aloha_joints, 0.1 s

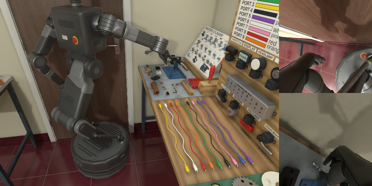R joints 58 43 -81 80 23 -50 29, 592 -305 865, 20 -46 -87, 92 39 0, 9, tips 15 30 124, 15 64 126, 6 44 75, -10 40 66, -21 39 59. L joints -44 6 1 77 3 -39 89, -70 258 531, -11 -55 -83, 5 -84 54, 96, tips 15 12 123, 21 -106 124, 4 -106 125, -13 -107 122, -28 -104 102. Torso joints 382. Base. Camera -747 -974 1484, 69 49 -54, 58 -82 0
[-0.775, 0.112, 0.025, 1.340, 0.059, -0.685, 1.557, 1.00, 0.015, 0.012, 0.123, 0.021, -0.106, 0.124, 0.004, -0.106, 0.125, -0.013, -0.107, 0.122, -0.028, -0.104, 0.102, 1.016, 0.752, -1.410, 1.404, 0.403, -0.868, 0.503, 0.10, 0.015, 0.030, 0.124, 0.015, 0.064, 0.126, 0.006, 0.044, 0.075, -0.010, 0.040, 0.066, -0.021, 0.039, 0.059, 0.382, 0.000, 0.000, 0.000]

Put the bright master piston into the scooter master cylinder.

[-0.774, 0.112, 0.025, 1.337, 0.059, -0.684, 1.558, 1.00, 0.015, 0.012, 0.123, 0.021, -0.106, 0.124, 0.004, -0.106, 0.125, -0.013, -0.107, 0.122, -0.028, -0.104, 0.102, 0.995, 0.730, -1.415, 1.364, 0.383, -0.843, 0.515, 0.09, 0.015, 0.030, 0.124, 0.015, 0.064, 0.126, 0.006, 0.044, 0.075, -0.010, 0.040, 0.066, -0.021, 0.039, 0.059, 0.383, 0.000, 0.000, 0.000]
